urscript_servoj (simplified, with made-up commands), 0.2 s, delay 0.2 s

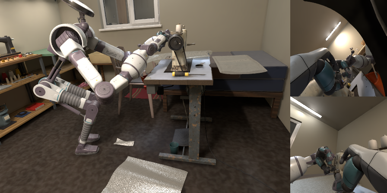R joints 74 39 -30 116 54 -23 28, 807 -34 917, 43 78 -46, 61 13 78, 23, tips 24 28 133, 25 88 135, 9 54 93. L joints 91 15 -19 75 121 -92 -77, 796 -1 923, -9 -83 -55, 43 47 -77, 5, tips 25 -39 134, 27 -72 136, 9 -56 78. Torso joints 216. Base. Camera 557 -1592 1132, 4 92 -39, 99 -7 -8
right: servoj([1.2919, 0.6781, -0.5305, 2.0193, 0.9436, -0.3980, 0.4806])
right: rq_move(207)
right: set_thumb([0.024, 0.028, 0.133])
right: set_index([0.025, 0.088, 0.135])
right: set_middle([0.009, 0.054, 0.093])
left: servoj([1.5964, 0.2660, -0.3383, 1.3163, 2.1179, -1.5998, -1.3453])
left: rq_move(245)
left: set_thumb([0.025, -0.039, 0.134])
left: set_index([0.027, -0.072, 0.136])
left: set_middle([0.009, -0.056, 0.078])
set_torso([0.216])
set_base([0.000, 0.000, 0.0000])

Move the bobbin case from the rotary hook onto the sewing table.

right: servoj([1.2923, 0.6610, -0.5278, 2.0110, 0.9346, -0.3993, 0.4842])
right: rq_move(206)
right: set_index([0.024, 0.088, 0.135])
left: servoj([1.6065, 0.2597, -0.3420, 1.2943, 2.1132, -1.6156, -1.3699])
left: rq_move(255)
left: set_thumb([0.027, -0.050, 0.129])
left: set_index([0.028, -0.063, 0.132])
